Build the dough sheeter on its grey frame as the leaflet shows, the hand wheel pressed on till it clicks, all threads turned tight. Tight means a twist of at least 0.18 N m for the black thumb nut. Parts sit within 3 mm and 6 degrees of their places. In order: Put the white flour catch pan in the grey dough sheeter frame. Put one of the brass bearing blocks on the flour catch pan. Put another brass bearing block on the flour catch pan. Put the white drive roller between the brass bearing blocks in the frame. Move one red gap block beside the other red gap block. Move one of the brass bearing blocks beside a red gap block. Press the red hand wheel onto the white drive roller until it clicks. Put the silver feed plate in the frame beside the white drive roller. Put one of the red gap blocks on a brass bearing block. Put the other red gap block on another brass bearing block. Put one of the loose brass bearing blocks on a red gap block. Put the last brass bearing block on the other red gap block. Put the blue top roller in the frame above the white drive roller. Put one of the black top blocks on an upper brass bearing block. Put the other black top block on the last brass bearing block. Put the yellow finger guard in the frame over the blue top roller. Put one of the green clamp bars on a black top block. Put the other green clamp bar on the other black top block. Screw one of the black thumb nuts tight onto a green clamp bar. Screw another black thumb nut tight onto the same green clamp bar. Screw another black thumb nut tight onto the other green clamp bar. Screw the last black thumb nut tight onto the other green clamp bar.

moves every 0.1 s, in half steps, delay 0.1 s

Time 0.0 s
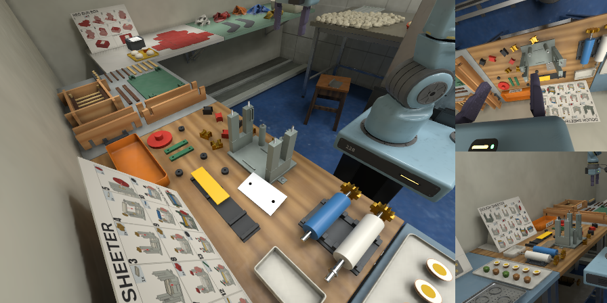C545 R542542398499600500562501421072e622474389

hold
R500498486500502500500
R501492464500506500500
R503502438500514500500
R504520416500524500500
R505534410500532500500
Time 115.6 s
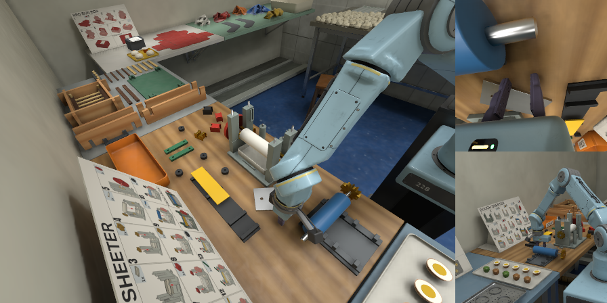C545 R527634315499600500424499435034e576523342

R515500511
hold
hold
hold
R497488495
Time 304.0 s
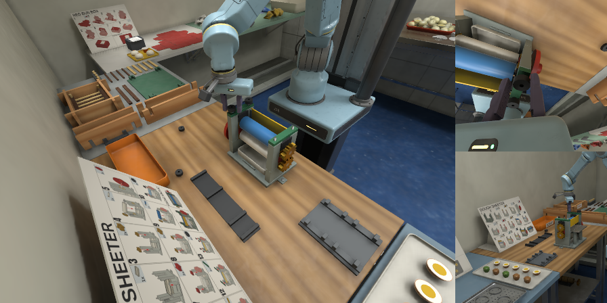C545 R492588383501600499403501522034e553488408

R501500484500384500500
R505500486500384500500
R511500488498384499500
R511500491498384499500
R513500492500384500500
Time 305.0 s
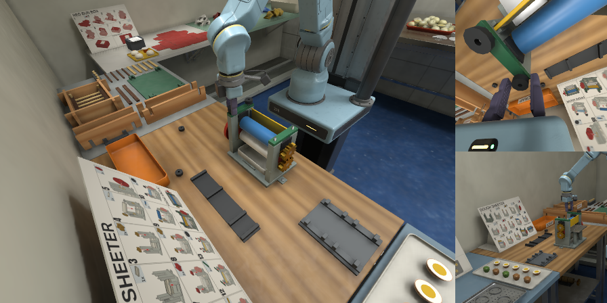C545 R497588378501600501541500409034e545486420

R510500510500388500500
R508500513498392499500
R505500513498396499500
R503500514500396500500
R498500513500398500500
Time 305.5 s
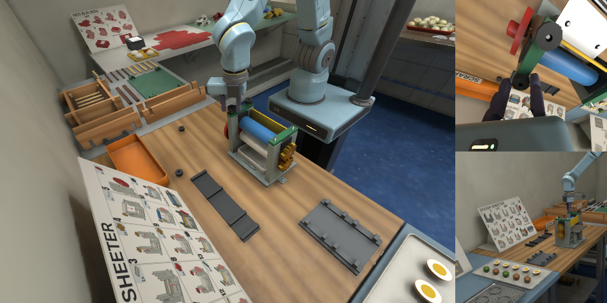C545 R499588381500600501599500490034e543484427

R495500511498402499500
R492500509498416499466
R495500504500450500500
hold
hold
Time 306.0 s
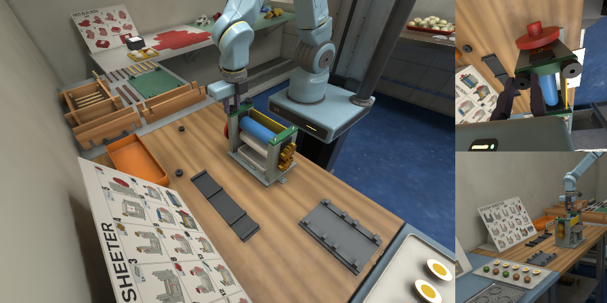C545 R498588384499600500583500556026e540484431

hold
R500500500500500500500
R500500500500506500500
R501500496500536500500
R502500494500572500500
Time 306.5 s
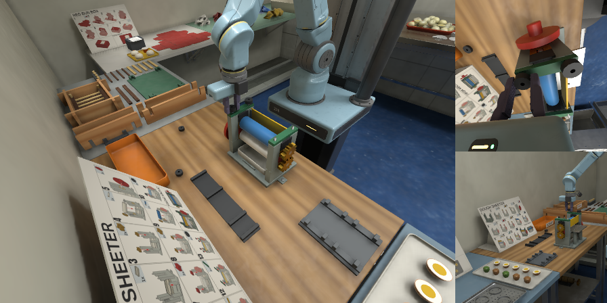C545 R498588383499600500586500551025e540484431

R501500491500592500500
R500500490502600501500
R498500489502608501500
R497500491502610501500
R494500491502610501500
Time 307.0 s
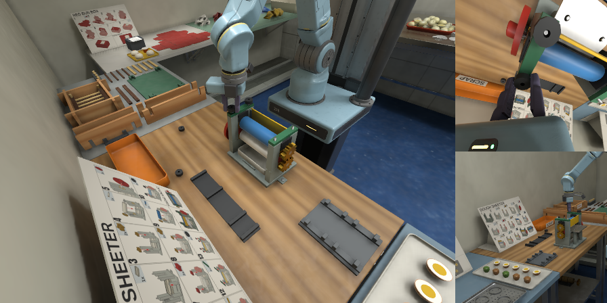C545 R498588380500600500588500453025e543485425

R493500493502612501500
R492500494502614501500
R491500496503616499500
R491500499503616499500
R491500499503616499500
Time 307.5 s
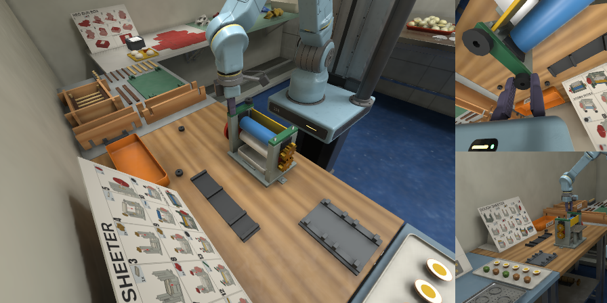C545 R495588379501600500511500401025e545486420

R492500502503618499500
R492500504503618499500
R494500505503616499500
R495500507503616499500
R498500506501616498500
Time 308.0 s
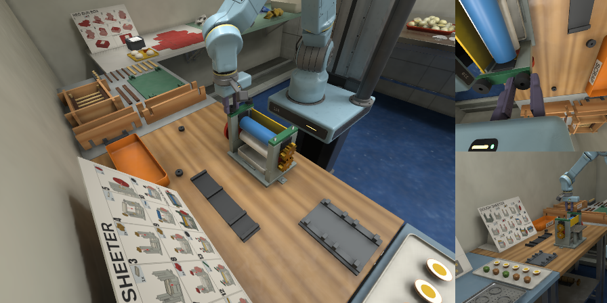C545 R493588381500600499415500447025e549487415

R500500507501616498500
R503500507501614498500
R505500506501614498500
R507500505499618497500
R508500503499616497500
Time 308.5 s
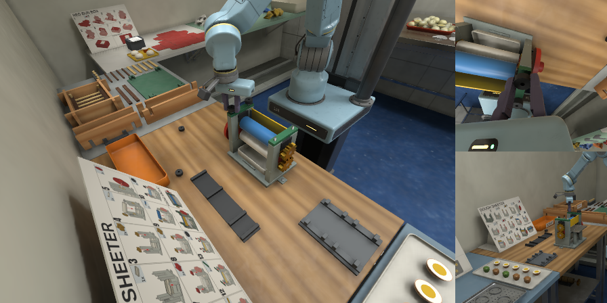C545 R493588384500600500415500552025e554488408

R509500501501608498500
R508500498500594500500e533516462
R505500496500564500500
R502498497500528500500
hold
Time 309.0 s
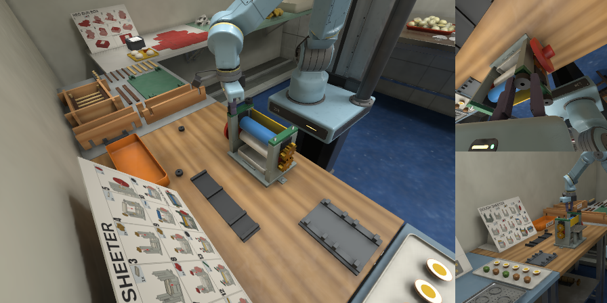C545 R495588385500600500479500598025e562491400

hold
R498498496500498500510e503504492
R498498496500498500509e505506489
Re505506489
R501500496
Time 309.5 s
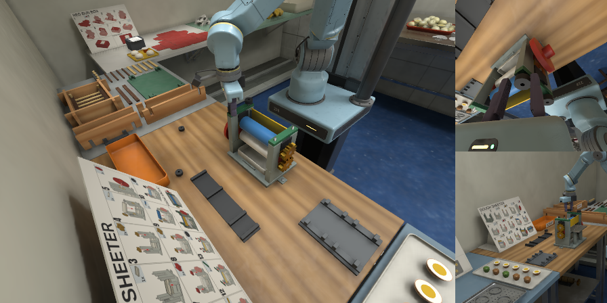C545 R495588385500600500480500598034e563492398

R501500496500492500500
R495500497497460501500e492496509
R489500498497428501500
R487500494500404500500
R488500492500388500500
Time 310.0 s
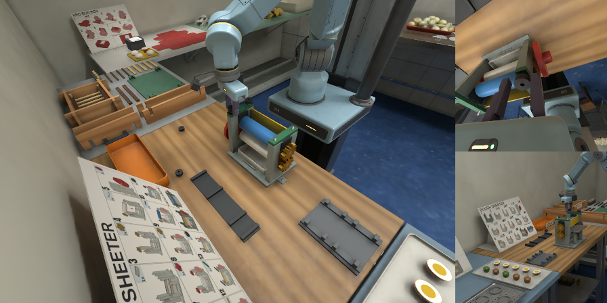C545 R493588385500600499447501584034e561492400

R491500489498382499500
R493500485498384499500
R496500485497384501500
R500500486497386501500
R505500486500386500500
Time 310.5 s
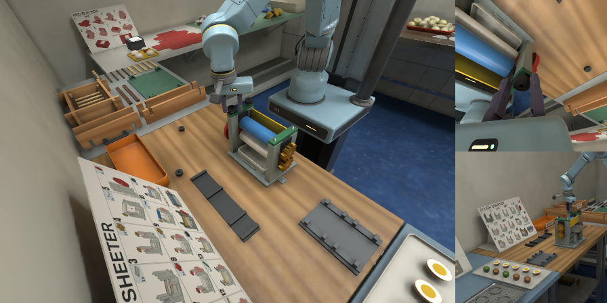C545 R492588381501600499401501489034e553489408

R507500486500382500500
R511500488498382499500
R513500492498382499500
R515500493500384500500
R515500496500384500500
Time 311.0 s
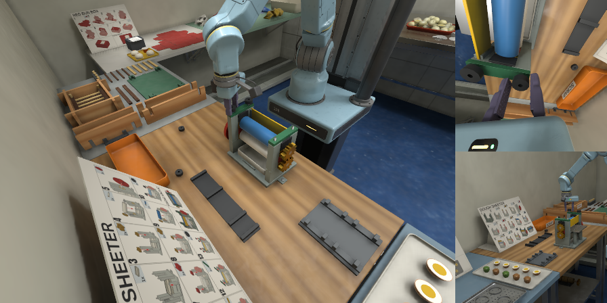C545 R494588378501600500466501406034e548487414

R516500501500384500500
R514500505498382499500
R514500507498386499500
R512500511500390500500
R509500511500390500500
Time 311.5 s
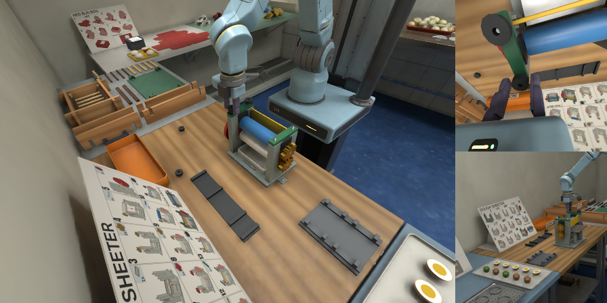C545 R498588379500600501568500427034e545485421

R505500513498390499500
R503500514498392499500
R500498514500392500500
R496500512500400500500
R493500510498410499466
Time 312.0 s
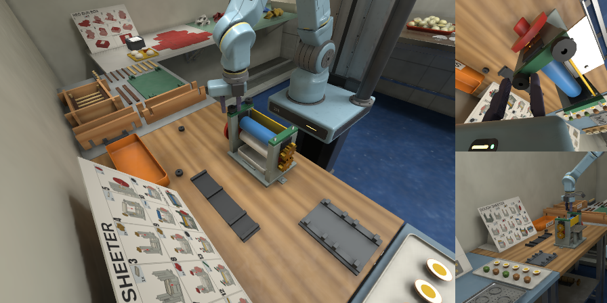C545 R499588383499600501598500521034e543484428

R494500505498436499500
R496500502500474500500
hold
hold
hold
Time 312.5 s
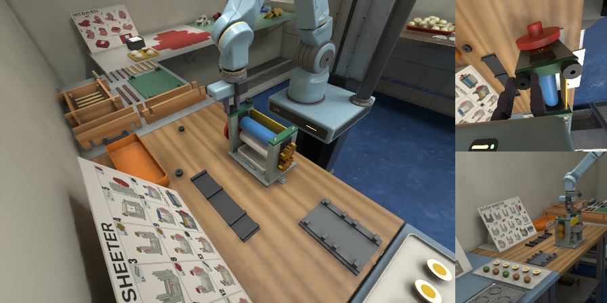C545 R498588384499600500583500556024e541484430

hold
R501500498500522500500
R502500494500558500500
R501500491500586500500
R501500488502600501500
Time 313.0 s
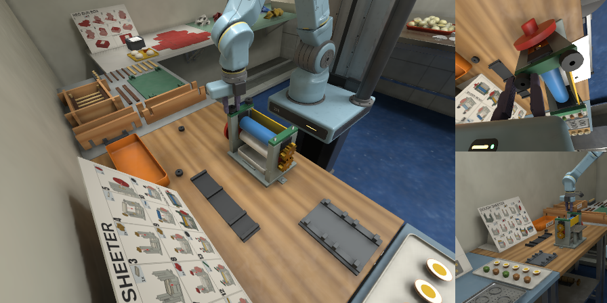C545 R498588383500600500596500530024e542484429

R499500487502606501500
R498500489502608501500
R495500489502608501500
R494500491502610501500
R493500493502610501500
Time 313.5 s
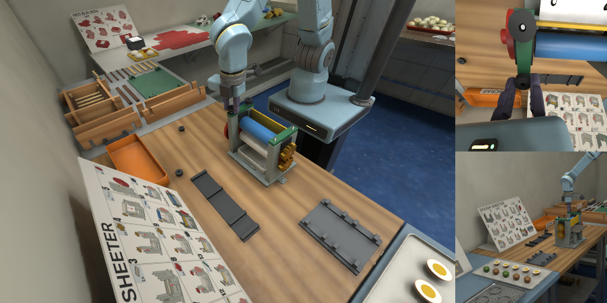C545 R498588380501600500575500434024e544485423

R492500494502614501500
R491500496503616499500
R491500499503614499500
R490500500503616499500
R491500503503616499500
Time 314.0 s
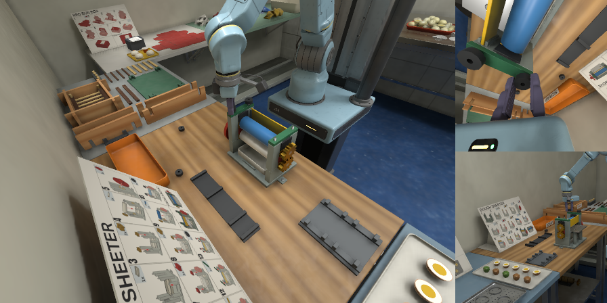C545 R494588379501600500476500403024e547486417

R492500504503618499500
R494500505503618499500
R497500508501616498500
R499500509501616498500e522508472
R502500508501618498500
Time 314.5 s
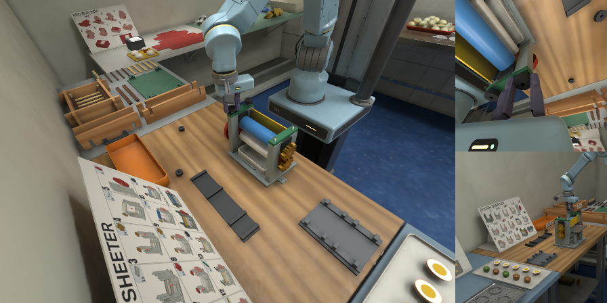C545 R492588382500600500402500479024e551488411

R504500508501618498500
R505500506501616498500
R508500506501618498500
R509500504500612500500
R509500501500598500500
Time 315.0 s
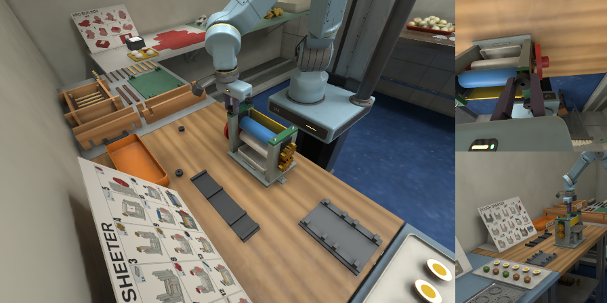C545 R494588385500600500438500578024e558490403

R507500500500578500500
R504500498500540500500
R501500496500512500500
hold
hold
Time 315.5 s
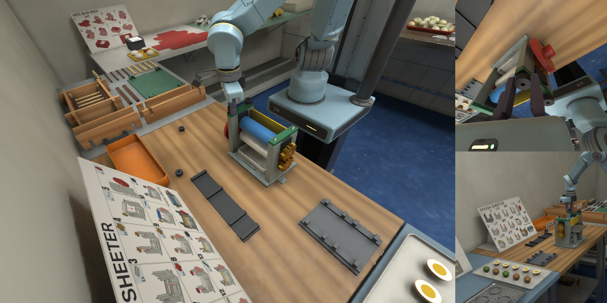C545 R495588385500600499480501598024e563493397

R499498497500498500510
hold
hold
hold
R498500496500488500500
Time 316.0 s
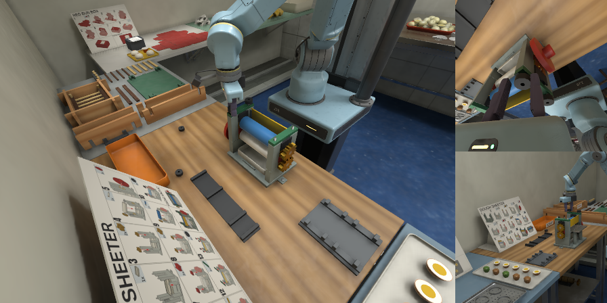C545 R495588385500600499480500598034e563493397

R494500498500456500500
R489500498497422501500
R487500494497398501500
R488500492498386499500
R491500489500382500500
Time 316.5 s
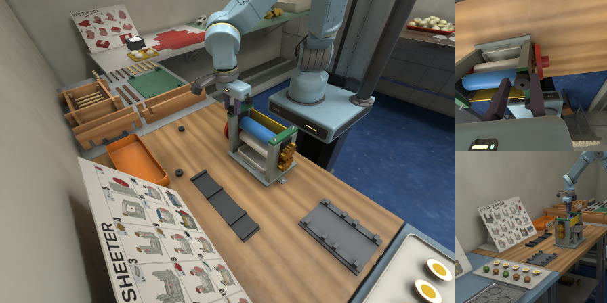C545 R493588384500600499426501568034e559490402

R493500485499382502500
R499500484498382499500
R501500484498382499500
R505500486498386499500
R508500488500386500500
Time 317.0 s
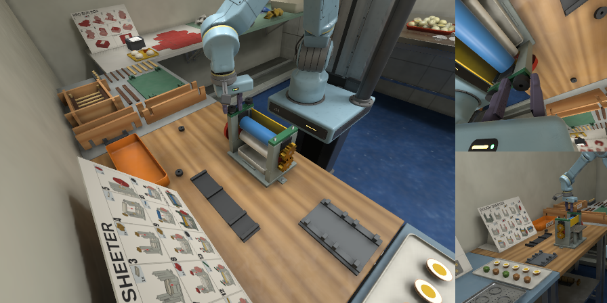C545 R492588380501600500407501463034e551488410

R510500490500382500500
R513500492498386499500
R515500493498384499500
R515500496498384499500
R516500501500384500500
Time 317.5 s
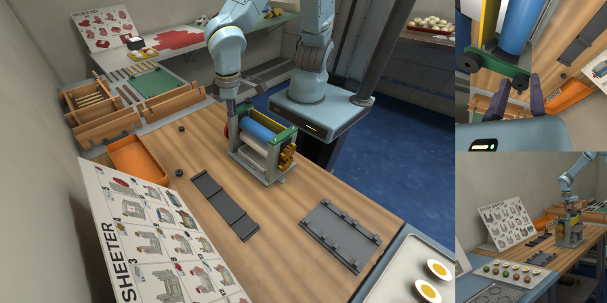C545 R495588378501600501492501400034e547487416

R515500506499386502500
R513500509498388499500
R510500510498388499500
R506500512500390500500
R507500515500390500500
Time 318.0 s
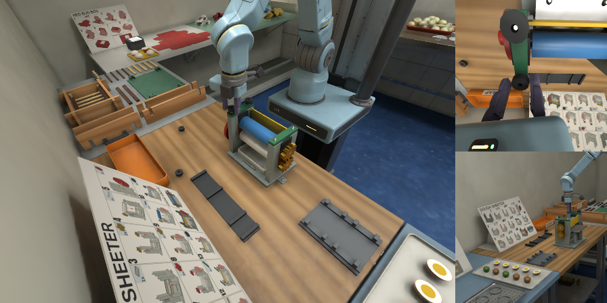C545 R499588380500600501584500446034e545485423

R503500514498390499500
R500500514498394499500
R496500512500402500500
R493498507500414500466
R492500504500444500500
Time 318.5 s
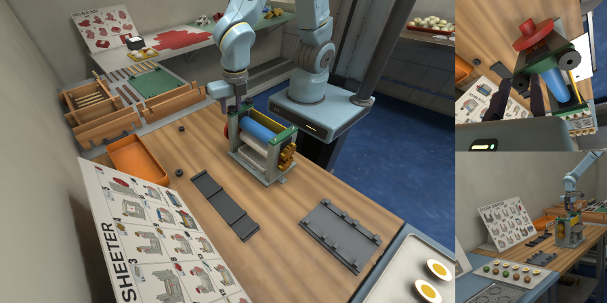C545 R499588383499600501591500541034e542484429

R496500502500480500500
hold
hold
hold
R500500500500504500500
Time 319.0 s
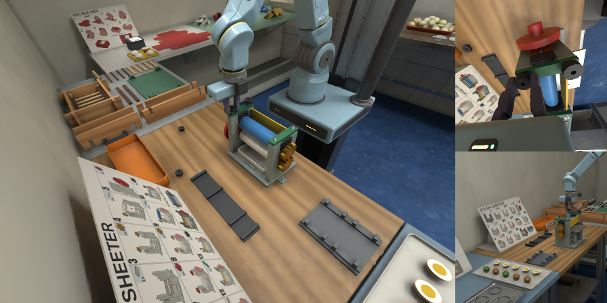C545 R498588384499600500583500556024e541484430

R502500497500530500500
R503500492500566500500
R504500491500590500500
R502500489500600500500
R501500488500606500500
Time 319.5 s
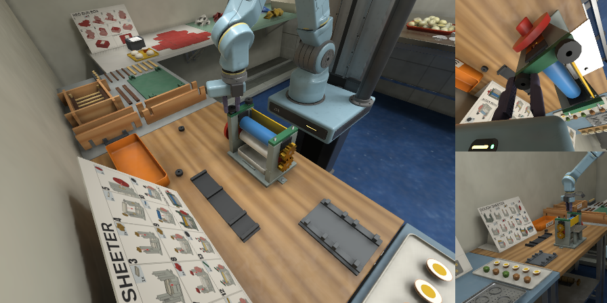C545 R498588382500600500600500506023e542484428

R498500489502610501500
R495500489502610501500
R494500491502608501500
R493500493502612501500
R492500494502614501500
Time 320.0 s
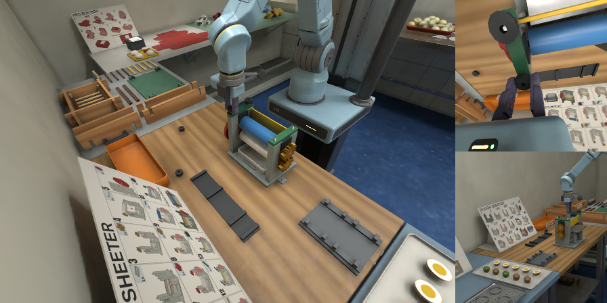C545 R497588380501600501556500417023e545485422

R491500496502618501500
R489500498502618501500
R490500500503616499500
R492500502503618499500
R492500504503616499500
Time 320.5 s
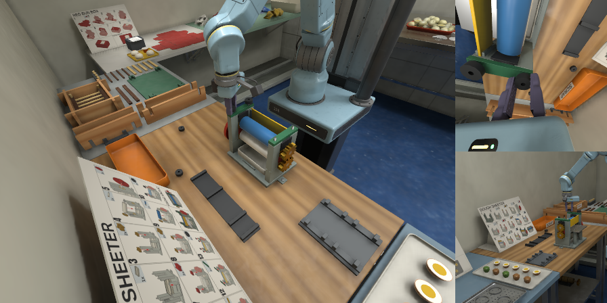C545 R494588380501600499450500413023e547487416

R494500505503616499500
R495500507503618499500
R499500509503618499500e524508468
R502500508501616498500
R503500507501616498500
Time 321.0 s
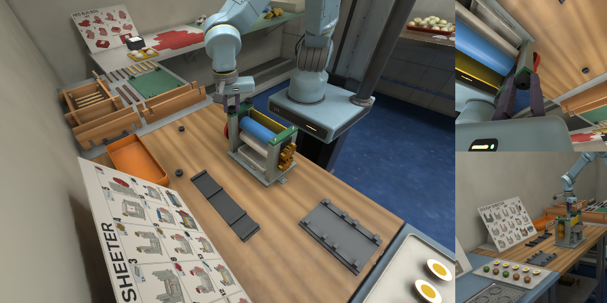C545 R492588382500600499400500506023e553488410

R505500506502616497500
R508500506501618498500
R509500504501610498500
R509500501501598498500
R507500500500572500500
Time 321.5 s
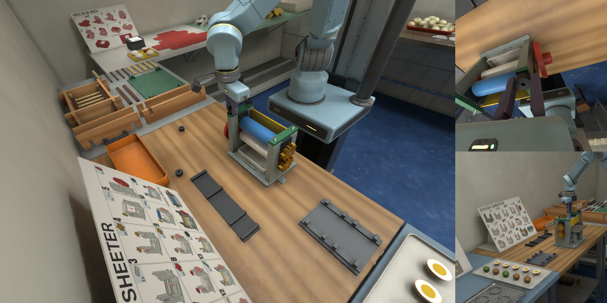C545 R494588385500600500457500590023e560491401

R504500498500536500500
hold
hold
R499500497500500500511
hold
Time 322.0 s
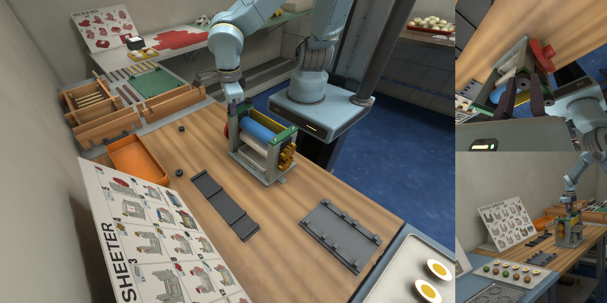C545 R495588385499600500480500598023e563493397

hold
hold
R499500497498494499500
R496500499498468499500
R491500499498436499500
